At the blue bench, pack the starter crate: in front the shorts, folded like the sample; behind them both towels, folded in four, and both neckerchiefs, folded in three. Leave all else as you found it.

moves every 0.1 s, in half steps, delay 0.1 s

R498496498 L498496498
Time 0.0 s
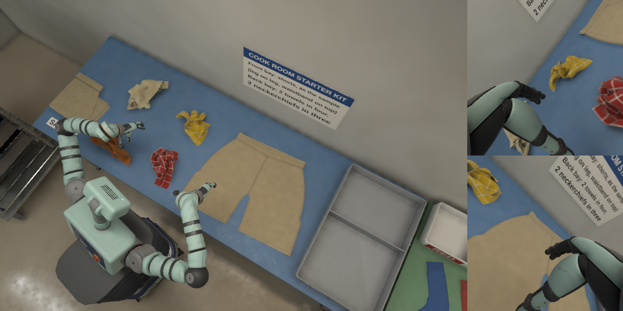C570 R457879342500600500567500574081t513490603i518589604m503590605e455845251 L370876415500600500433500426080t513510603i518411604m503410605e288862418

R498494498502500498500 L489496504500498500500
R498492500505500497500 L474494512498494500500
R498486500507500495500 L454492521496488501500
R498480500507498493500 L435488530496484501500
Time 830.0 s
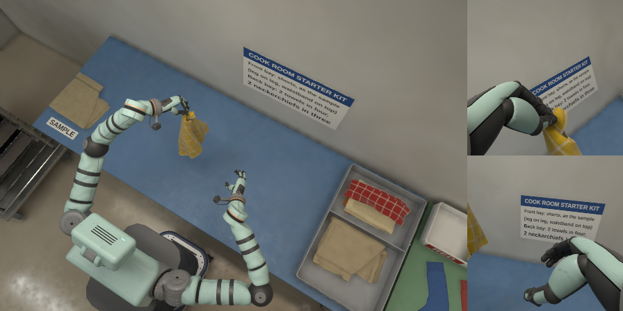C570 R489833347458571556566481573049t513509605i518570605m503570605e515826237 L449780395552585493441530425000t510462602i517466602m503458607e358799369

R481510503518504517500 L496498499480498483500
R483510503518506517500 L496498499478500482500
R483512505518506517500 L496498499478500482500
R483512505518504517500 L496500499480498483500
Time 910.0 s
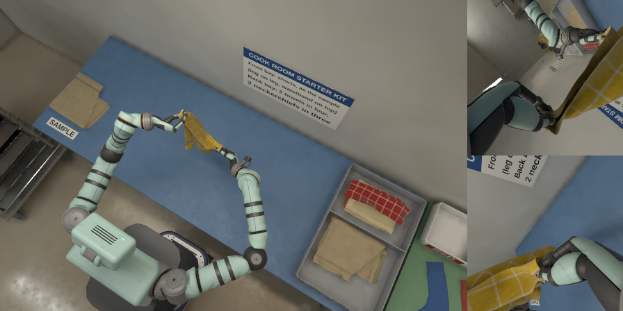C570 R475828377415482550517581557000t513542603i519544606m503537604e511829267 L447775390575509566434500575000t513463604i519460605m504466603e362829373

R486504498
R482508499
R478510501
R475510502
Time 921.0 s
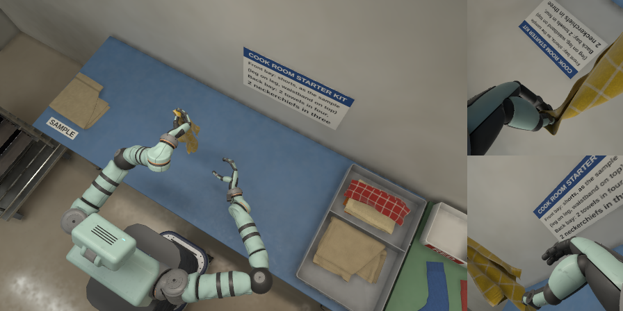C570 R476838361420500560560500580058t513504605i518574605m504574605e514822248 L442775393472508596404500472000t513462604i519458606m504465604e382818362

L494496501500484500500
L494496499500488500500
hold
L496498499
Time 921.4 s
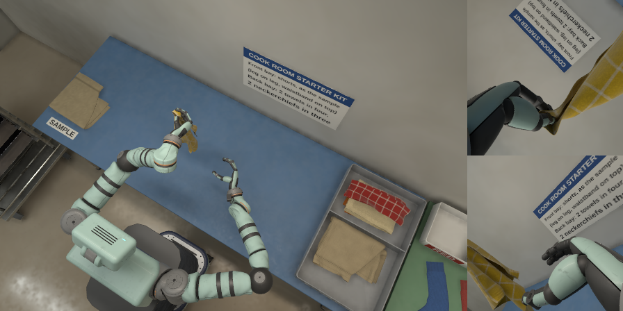C570 R476838361420500560560500580058t513504605i518574605m504574605e514822248 L442775393464509593407500464000t513462604i519458606m504465604e385817360

hold
hold
hold
hold
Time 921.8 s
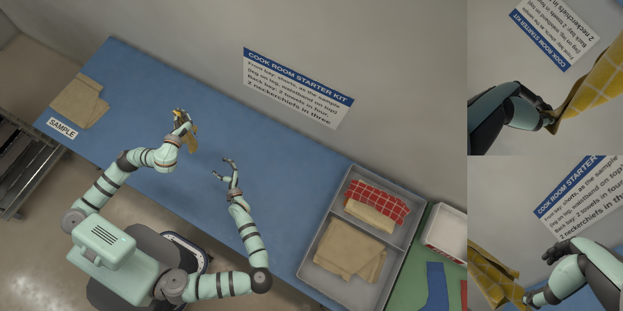C570 R476838361420500560560500580058t513504605i518574605m504574605e514822248 L442775393464509593407500464000t513462604i519458606m504465604e385817360

hold
hold
hold
hold
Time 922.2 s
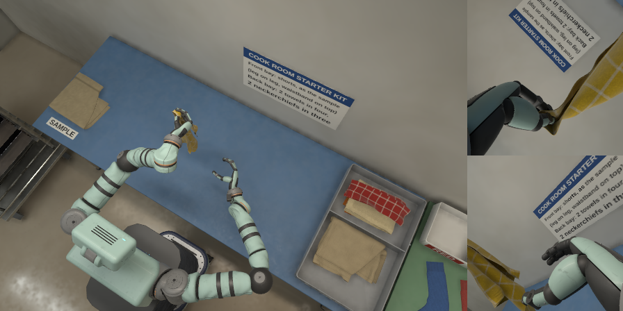C570 R476838361420500560560500580058t513504605i518574605m504574605e514822248 L442775393464509593407500464000t513462604i519458606m504465604e385817360

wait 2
R494496499
R486490500504502501500
R477486503510506504500
R473488504511514506500
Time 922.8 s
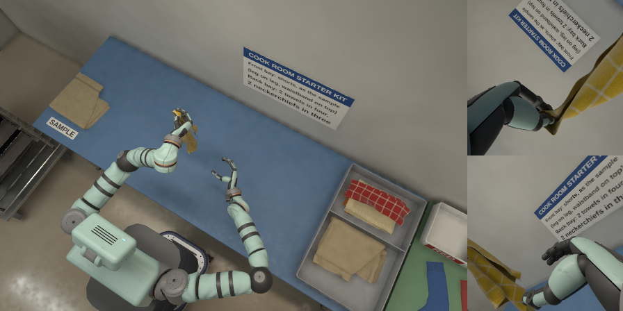C570 R475837361421498561561499579058t513504605i518574605m504574605e514822248 L442775393464509593407500464000t513462604i519458606m504465604e385817360

R479496505507524505500
R489510504498530500500e497494522
R496524501490530496500e497496520
R498526498488524496500e498494516
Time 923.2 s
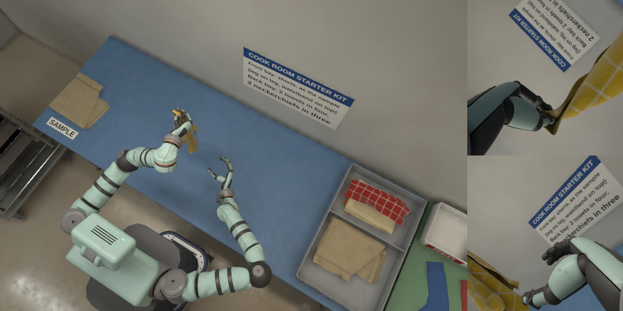C570 R473839363435496576576499565058t513504605i518574605m504574605e513819254 L442775393464509593407500464000t513462604i519458606m504465604e385817360

R500514498492512497500
hold
R496498499
hold
hold
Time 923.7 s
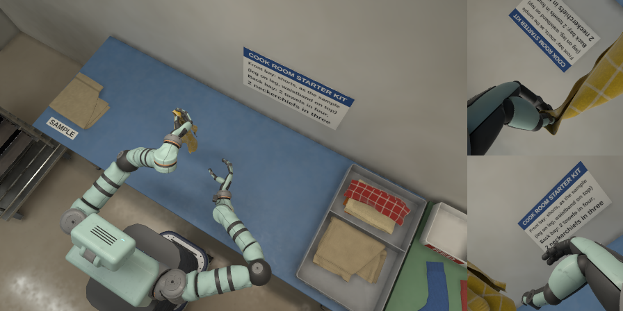C570 R473841363440499580580500560058t513504605i518574605m504574605e513819255 L442775393464509593407500464000t513462604i519458606m504465604e385817360

hold
R496496499
R496496499
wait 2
R496496499
hold
R491496503500502498500t500505500i500495500m500495500
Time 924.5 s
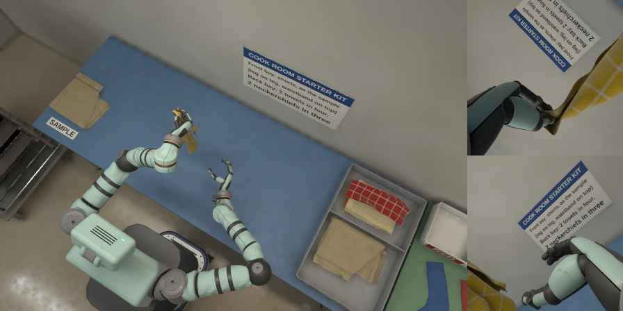C570 R473841363439500580580500561058t513504605i518574605m504574605e513819255 L442775393464509593407500464000t513462604i519458606m504465604e385817360

R486496510500506498500
R479496519500512500500t500505500i500495500m500495500
R471494528500516500500t500504500i500496500m500495500
R464494533500518500500t500501500i500499500m499500500
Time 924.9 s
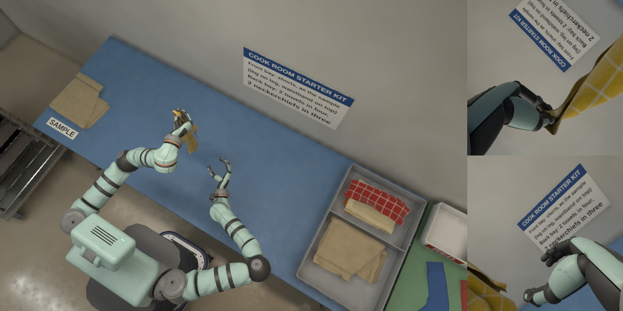C570 R470841366445500583583500555048t513509605i518569605m504569605e512819262 L442775393464509593407500464000t513462604i519458606m504465604e385817360

R464496533500518500500t500510499i500493499m500497499
R464496533498518500500t500501500i500499500m500498500
R464494533500520500500t500508499i500495500m500496500
R465496531500520500500t500498500i500502500m500499500
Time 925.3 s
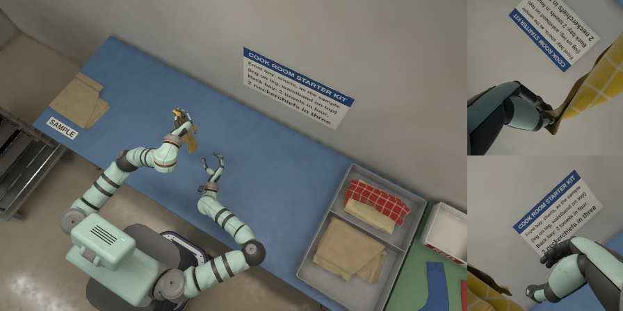C570 R464841373455500589589500545039t513514604i518564605m504567605e508819273 L442775393464509593407500464000t513462604i519458606m504465604e385817360

R464496533500518498500i500501500e461498567
R469496530500516498500m500501500
R476496523500512500500
R484494512500508500500
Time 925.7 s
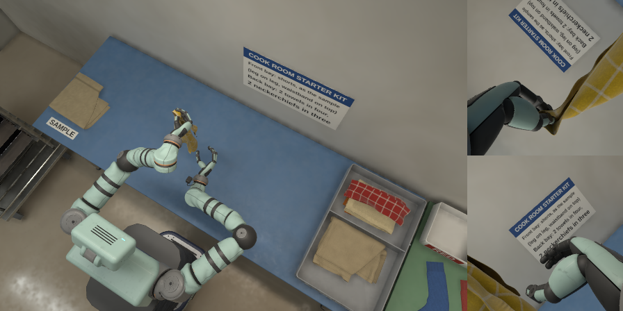C570 R457841381469500595595499531040t513513604i518566605m504566605e499819288 L442775393464509593407500464000t513462604i519458606m504465604e385817360

R491496503
hold
hold
hold
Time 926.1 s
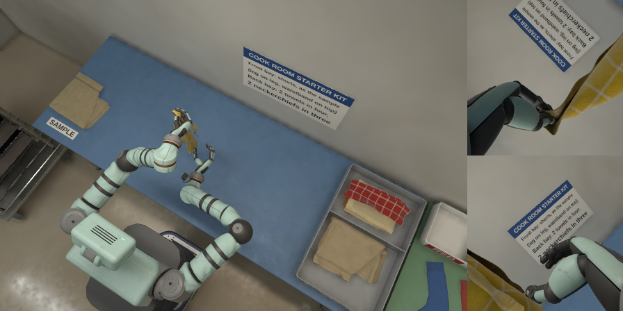C570 R456840383471500596596499529041t513513604i518566605m504566605e497819290 L442775393464509593407500464000t513462604i519458606m504465604e385817360

hold
hold
R498498498
L496496497
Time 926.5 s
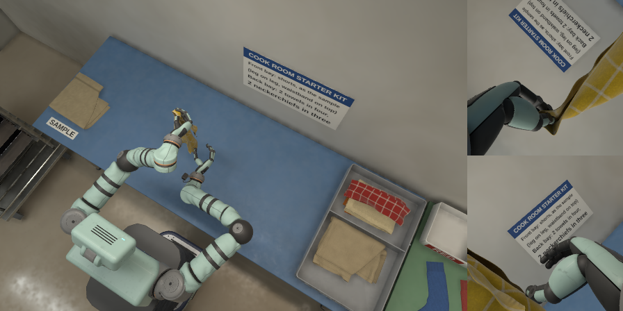C570 R456841383471500596596499529041t513513604i518566605m504566605e497819290 L442775393464509593407500464000t513462604i519458606m504465604e385817360

hold
hold
hold
hold
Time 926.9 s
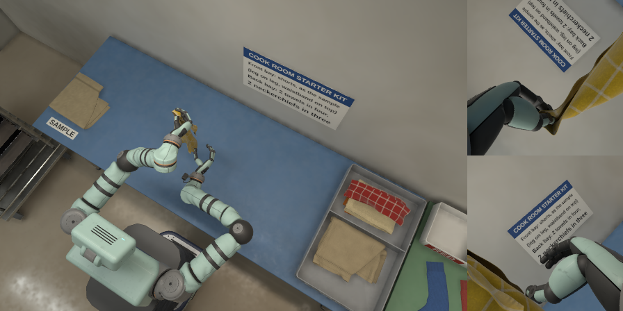C570 R456841383471500596596499529041t513513604i518566605m504566605e498819290 L442775393464509593407500464000t513462604i519458606m504465604e385817360

hold
R502500502500498500500
R503506509500496500500
R504510513500494500500
R505512517500492500500
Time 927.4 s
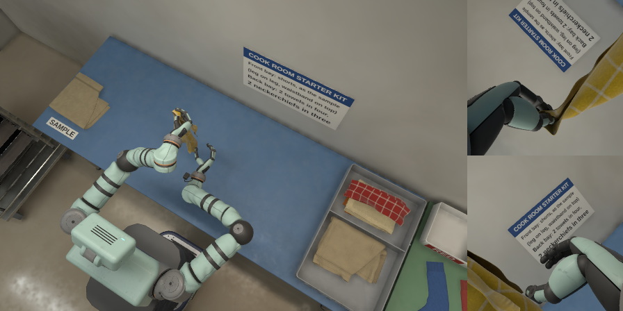C570 R457842385468501595595500532041t513513604i518566605m504566605e498821289 L442775393464509593407500464000t513462604i519458606m504465604e385817360

R505510521500490500500
R501510520500490500500
R499506518500490500500
R497504518500490500500
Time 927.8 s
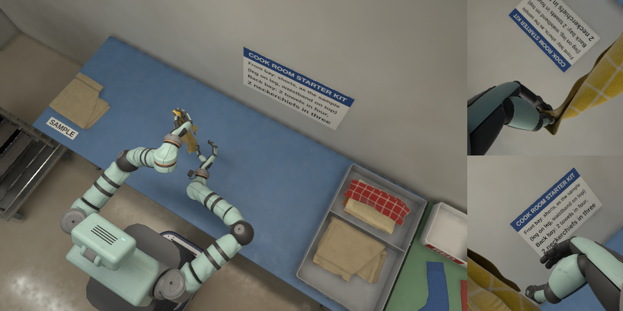C570 R458845389462500593593500538041t513513604i518566605m504566605e498824289 L442775393464509593407500464000t513462604i519458606m504465604e385817360

R493500517500492500500
R489498517500494500500
R487498518500496500500
R487496520500496500500
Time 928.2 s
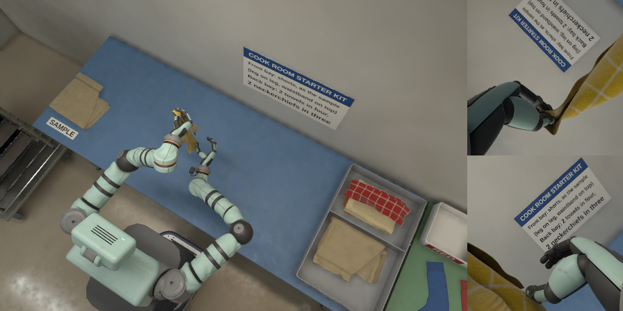C570 R456846394457500590590500543041t513513604i518566605m504566605e497826291 L442775393464509593407500464000t513462604i519458606m504465604e385817360

R485496518e485498518
R483496518500498498500
R485494518
R485490516
